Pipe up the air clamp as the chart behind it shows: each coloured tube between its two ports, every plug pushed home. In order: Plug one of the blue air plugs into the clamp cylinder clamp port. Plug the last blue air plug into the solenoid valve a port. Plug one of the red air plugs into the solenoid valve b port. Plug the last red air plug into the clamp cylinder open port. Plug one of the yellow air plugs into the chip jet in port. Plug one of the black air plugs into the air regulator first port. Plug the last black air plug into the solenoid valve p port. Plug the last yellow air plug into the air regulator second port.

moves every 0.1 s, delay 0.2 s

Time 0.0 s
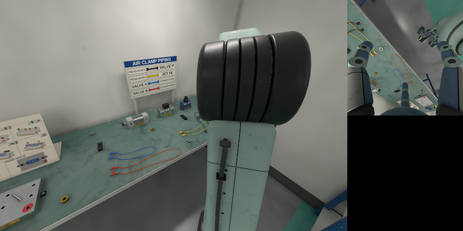C534 R551584370500600500445500416142t500418647i571541647m429541647e522516289 E443533

hold
B501498498
B504494493
B508489486
B512483479
B515478473
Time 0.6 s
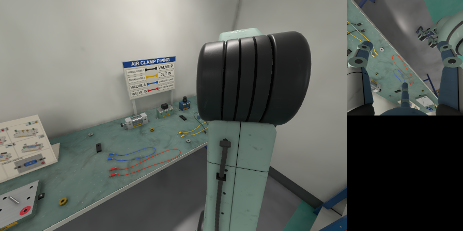C533 R551584370500600500445500416142t500418647i571541647m429541647e521515289 E443533

B518474468
B521470463
B523467460
B524465458
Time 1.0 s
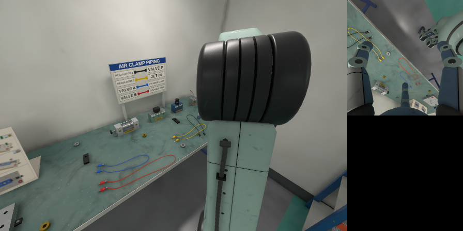C533 R551584370500600500445500416142t500418647i571541647m429541647e521515287 E443533

B525463455
B524463455
B524463456
B523465458
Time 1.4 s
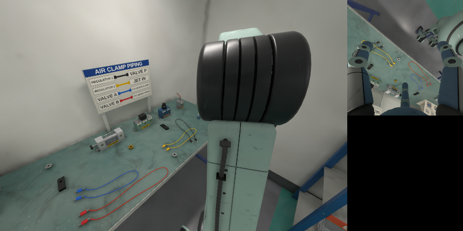C534 R551584370500600500445500416142t500418647i571541647m429541647e522516287 E443533

B521469462
B520471465
B517475470
B513480476
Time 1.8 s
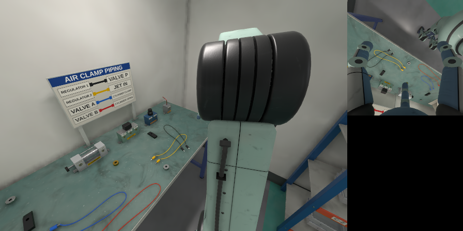C534 R551584370500600500445500416142t500418647i571541647m429541647e522516287 E443533

B510486482
B507491488
hold
hold
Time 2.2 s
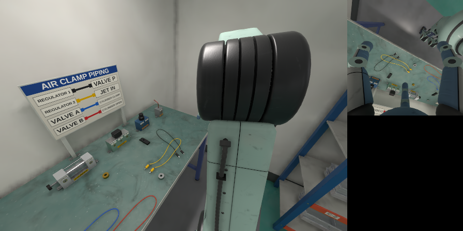C534 R551584370500600499445500416142t500418647i571541647m429541647e521516288 E443534

hold
hold
hold
hold
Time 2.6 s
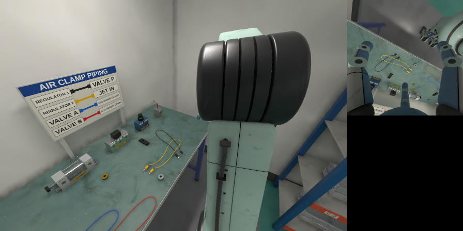C534 R551584370500600500445500416142t500418647i571541647m429541647e522516290 E443533

hold
hold
E508500
E531500
E565500
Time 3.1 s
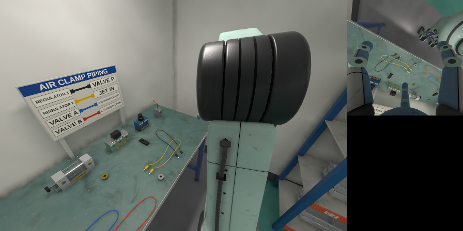C534 R551584370500600500445500416142t500418647i571541647m429541647e522516289 E443533

E596500
E617500
E622500
E608500
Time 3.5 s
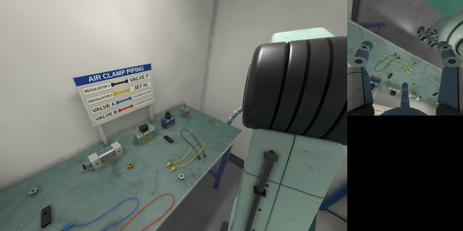C534 R589584350500600500424500435142t500418647i571541647m429541647e538516281 E459533

E578500
hold
hold
hold
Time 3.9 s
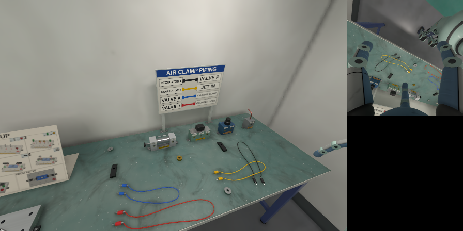C534 R634584300500600500403500474142t500418647i571541647m429541647e558516259 E484533

hold
hold
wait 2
R503501507502503498500t500511500i491495500m509495500
R507502515503506495500t500512500i490494500m510494500
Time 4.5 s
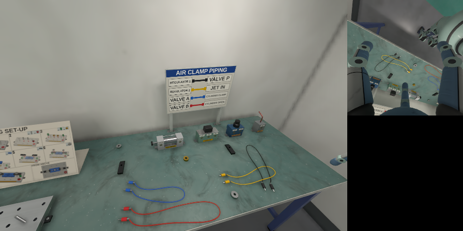C534 R636584295500600500403500478142t500418647i571541647m429541647e559516257 E487533

R510502522505510492500t500511500i491495500m509495500
R512502528507512491500t500507499i491495499m509495499
R512502532509513491500t500506500i491495500m509495500
R511502533510513491500t500505500i491495500m509495500
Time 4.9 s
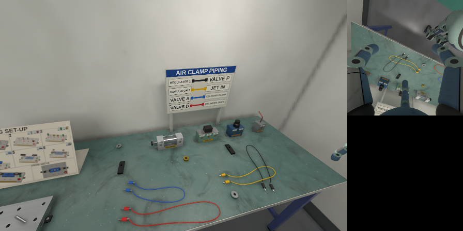C534 R640585303509599505401509489123t500431647i560535647m440535647e559516258 E487533

R510501534511513491500t500506500i490494500m510494500
R509499535512513492500t500507500i490494500m510494500
R507499535513513494500t500508500i490494500m510494500
R505499535514513495500t500508500i490494500m510494500
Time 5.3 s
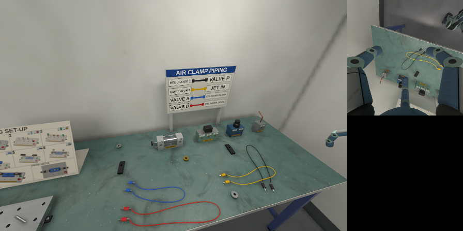C534 R646586318524596516403522511100t500438647i549528647m451528647e559516259 E487533

R504498534514512495500t500508500i490494500m510494500
R502497535515511496500t500508500i489494500m511494500
R500496535515511497500t500508500i489494500m511494500
R499496535516511498500t500511500i489494500m511494500
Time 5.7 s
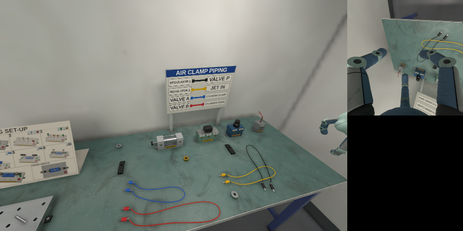C534 R648585334536589529409525534075t500448647i537521647m463521647e560516261 E487533

R498496534516510499500t500512500i489494500m511494500
R496495533516509500500t500512500i493496500m507496500
R494495533517509501500t500512500i495497500m505497500
R493495533517509502500t500513500i496498500m504498500
